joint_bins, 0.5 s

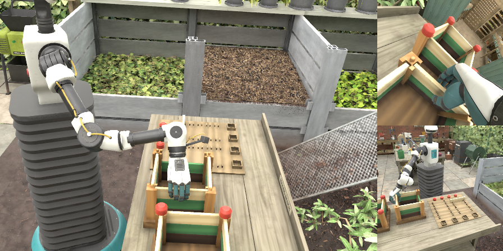R joints 20 51 74 13 -96 83, 386 -674 168, 3 5 -100, -17 -98 -5, 30, tips 15 24 125, 21 69 126, 4 69 126, -13 68 121, -28 69 109. Torso joints 457. Base. Camera 55 -1558 1045, 30 79 -53, 94 -32 5

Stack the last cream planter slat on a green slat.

139 135 146 132 105 118 77 128 128 128 128 127 128 128 128 128 128 128 128 128 128 128 128 128 128 128
